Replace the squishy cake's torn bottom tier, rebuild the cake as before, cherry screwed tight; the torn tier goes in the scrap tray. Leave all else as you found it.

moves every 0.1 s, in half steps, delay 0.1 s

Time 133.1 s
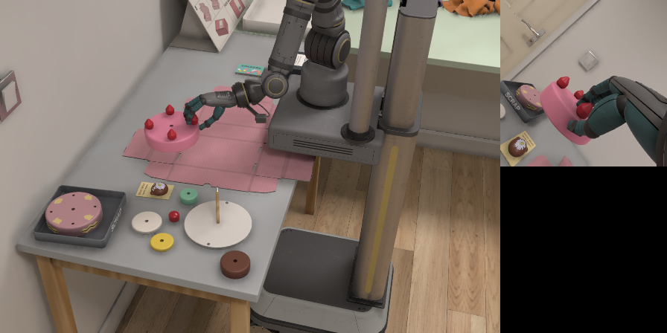C538 R475727571440579488423439481025t513520604i517557605m504558605e546640622

R577522420500470500500
R577520420500470500500
R577522420500468500500
R575520421500470500500e507512463
R563516434500474500500
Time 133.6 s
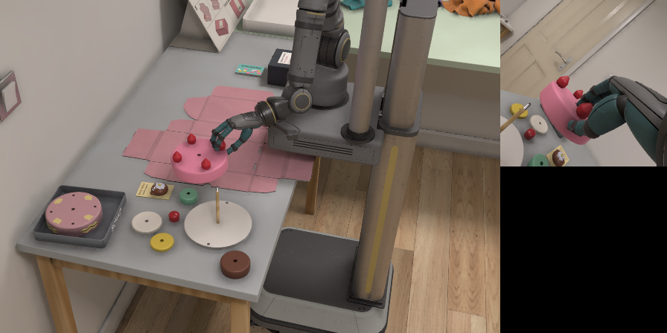C538 R492732552445579475430439463025t513520604i517557605m504558606e546643614

R549512450499480498500
R527506473
hold
hold
Rt499505499m500497499
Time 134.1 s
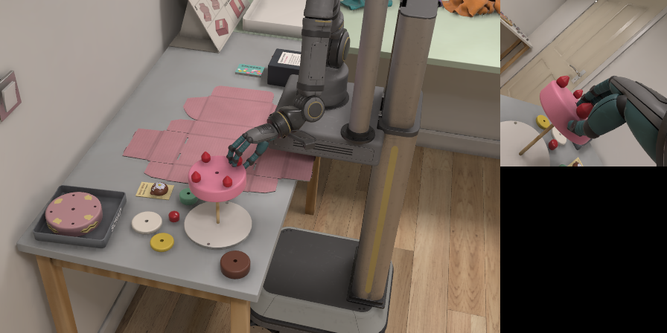C538 R499734545448580470433440457025t513520604i517557605m504558606e547644611

hold
hold
Rt500505499
R497498504
hold
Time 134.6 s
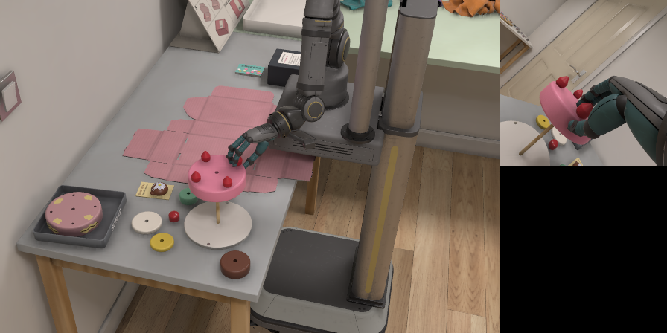C538 R499734545448580470433440457025t512520604i517557605m504558605e547644611

hold
hold
hold
hold
Rt501505499
hold
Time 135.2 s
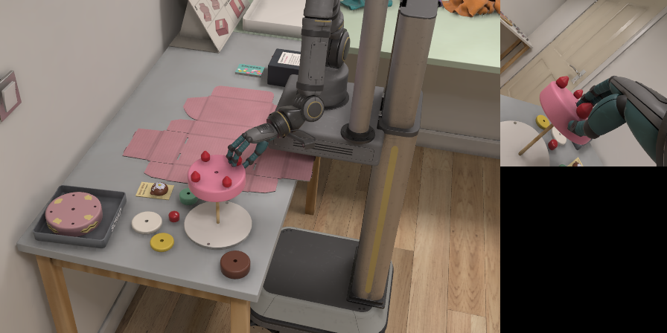C538 R499734545448580470433440457025t512520604i517557605m504558605e547644611

hold
Rt500505499
hold
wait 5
R500506504495500504500
R502516504493500508500
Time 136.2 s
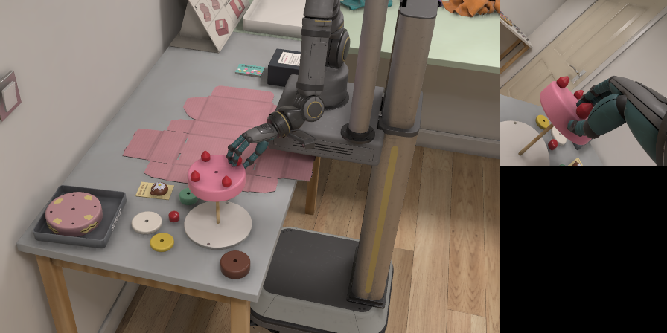C538 R499734545447579469433439458025t513520604i517557605m504558605e547644611

R502526504
R502526504
R500518504i500497499
hold
hold
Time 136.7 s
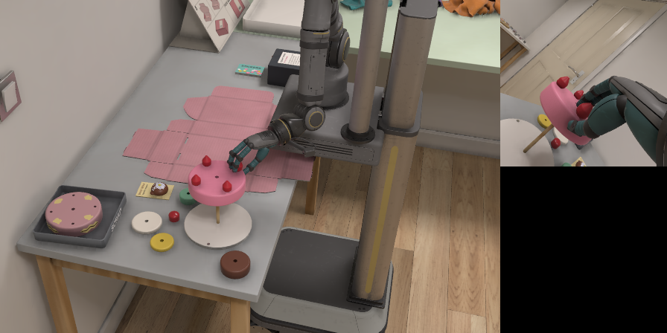C538 R499738546445577467435436459025t513520604i517557605m504558605e545647605

Ri500498500
hold
hold
hold
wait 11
R503500501
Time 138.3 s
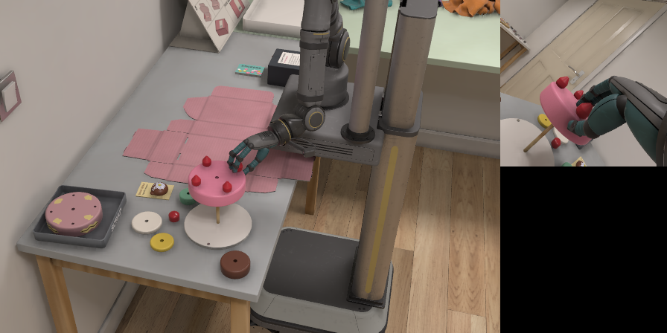C538 R499738546445577467435436459025t513520604i518557606m504558605e545647605

R504502500
R503504501
R501504502
R499504503
hold
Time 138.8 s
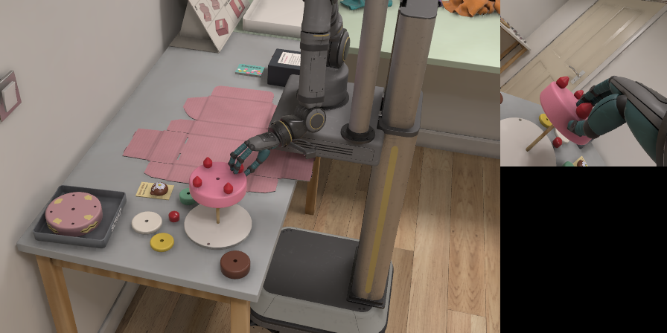C538 R500739545445577467435436459025t513520604i518557606m504558605e544648604

R496502502
R496502502
R496502500
R496502502
R498502501
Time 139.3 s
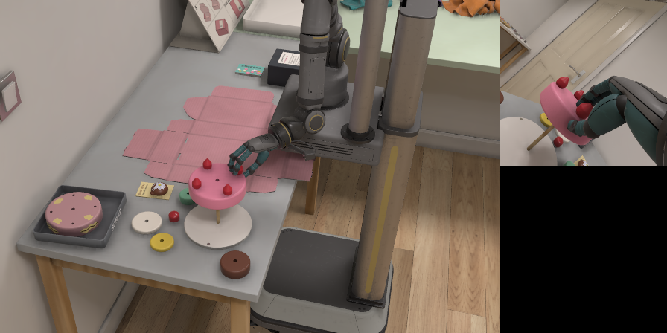C538 R499740545445577467435436459025t513520604i518557606m504558605e544649603

R499502503
hold
R500500504
hold
hold
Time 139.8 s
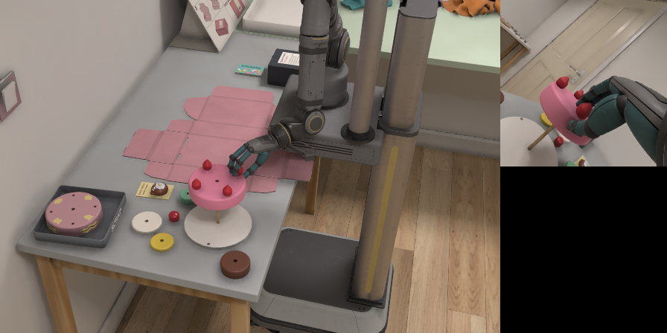C538 R499741545445577467435436459025t513520604i518557606m504558605e544649603

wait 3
Rm500497499
hold
hold
R498506501501500497500
R496516502501500493500
